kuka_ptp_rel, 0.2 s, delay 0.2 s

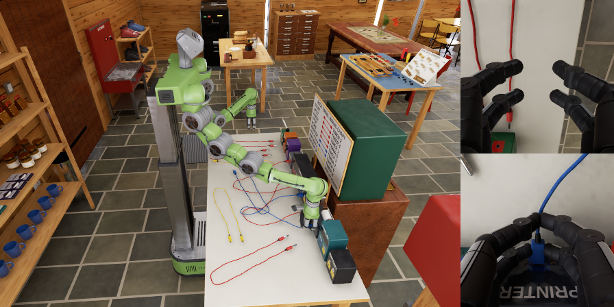R joints 29 41 16 33 141 114 22, 573 -477 847, -4 0 -100, -2 100 0, 0, tips 19 -1 146, 18 7 148, -18 13 145, -18 -12 145. L joints 34 -18 63 70 64 -153 -60, 396 412 904, 0 0 -100, 0 100 0, 30, tips 18 23 147, 18 -23 147, -18 -23 147, -18 23 147. Torso joints 728. Base. Camera 189 -1362 1918, 2 82 -57, 100 -5 -3

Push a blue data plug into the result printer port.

R: PTP_REL {A1 -0.02, A2 0.23, A3 -0.21, A4 -0.17, A5 0.08, A6 -0.18, A7 0.12}
L: PTP_REL {A1 -0.04, A2 0.11, A3 -0.07, A4 -0.07, A5 -0.05, A6 0.04, A7 0.00}
L: GRIP(30.1)
